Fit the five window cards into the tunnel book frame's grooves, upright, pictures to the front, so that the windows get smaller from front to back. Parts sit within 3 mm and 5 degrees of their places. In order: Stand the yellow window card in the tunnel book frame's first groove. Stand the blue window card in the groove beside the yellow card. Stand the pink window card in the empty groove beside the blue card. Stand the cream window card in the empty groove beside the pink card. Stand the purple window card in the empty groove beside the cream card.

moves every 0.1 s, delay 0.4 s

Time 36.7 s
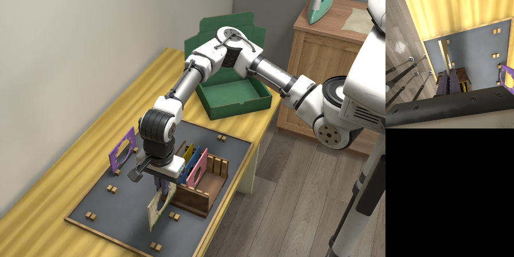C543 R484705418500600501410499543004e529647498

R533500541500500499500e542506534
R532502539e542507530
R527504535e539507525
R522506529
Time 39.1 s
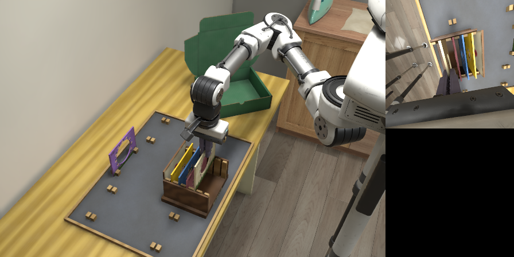C543 R511716453501600501410500543004e563657527

R500522499e498509501
R500516499e498506500
R500511500
R500506500
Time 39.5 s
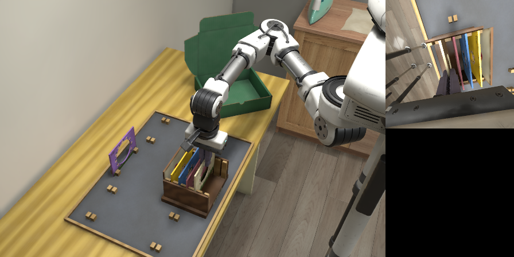C543 R511727453501600500410500543004e562663528

R500504500
hold
hold
hold
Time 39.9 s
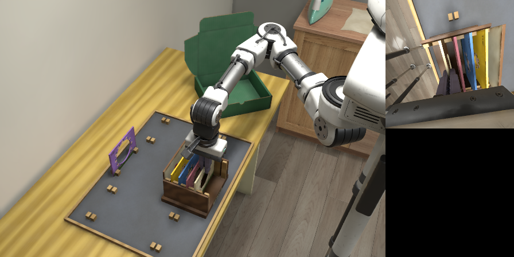C543 R511732453501600500410500543004e561665528

R500500500
hold
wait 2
R500500500500500500511
hold
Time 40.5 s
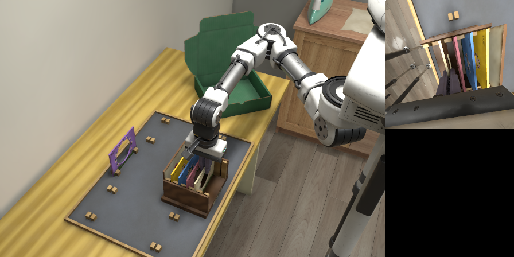C543 R511732453501600500410500543004e561665528

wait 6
R500490500
R499477501500500500525
R494464503
R486459507e501480497
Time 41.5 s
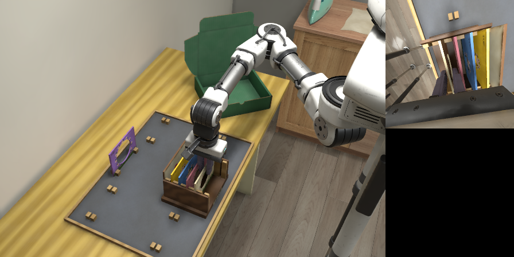C543 R511732453501600500410500543015e561665528

R472469513e495485495
R459484520e489495494
R451496523e483504493
R449500525e481506492
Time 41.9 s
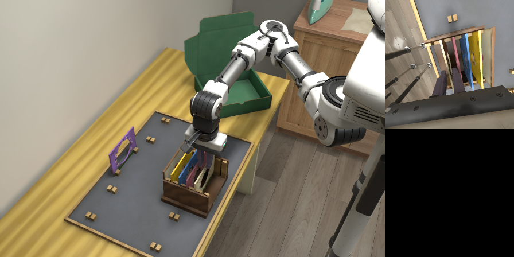C543 R510721453500600500410500543020e562660527

R449502524e479504490
R449502524e479502489
R449502525
R449502525
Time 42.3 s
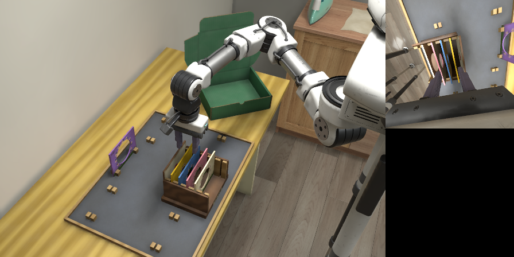C543 R493715461501600500410501543040e556660524

R449503524e474505483
R449504524e472505480
R452508523e473506479
R457515520e475509479
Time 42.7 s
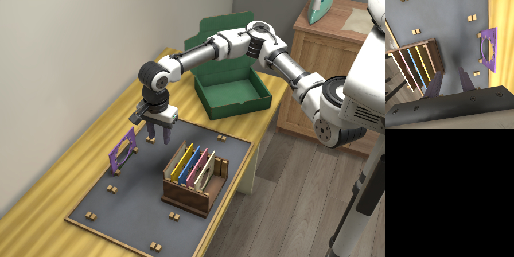C543 R472715471501600500410501543040e546662519

R469523515
R481528509
R492525504
R497518502
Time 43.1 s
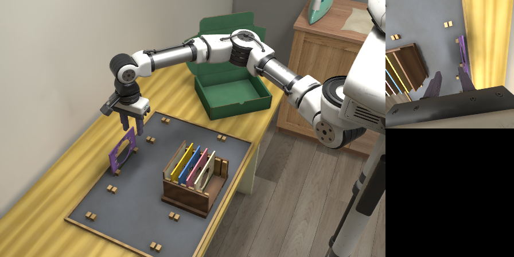C543 R451717481501600499410501543040e535664510

R499509500
hold
hold
hold
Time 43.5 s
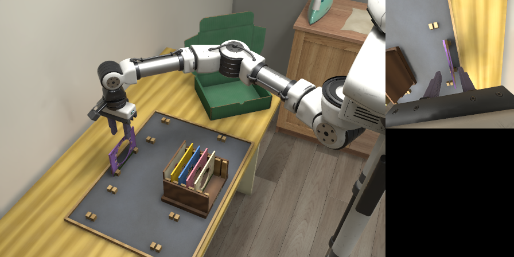C543 R444727484501600500410501543040e532670508

R500511500501500500477
R500521500
R500523499
R499516500
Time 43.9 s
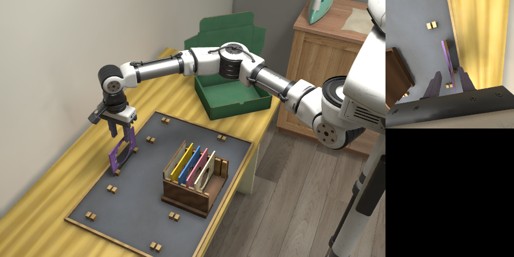C543 R444729484500600500410500543040e532670508

R500508500
Re500497500
hold
R500500500500500500483
